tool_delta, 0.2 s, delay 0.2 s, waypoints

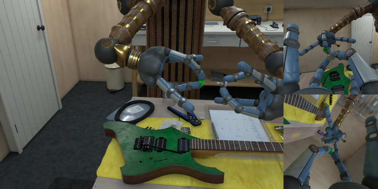R 152 299 678, 93 28 -22, 23 -94 -24, 9, tips 0 -14 179, 132 0 168, 0 15 178, -131 0 169. L 240 317 673, -93 -23 28, 36 -64 68, 17, tips 0 18 178, 128 0 172, 0 -19 178, -128 0 172. Camera 1532, -2 45 89, 100 4 0

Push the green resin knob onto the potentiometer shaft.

R502502507500500500491t500503498i500500500m500495499r500500500 L500499501500499501486t500490495i500500500m501516491r500500500
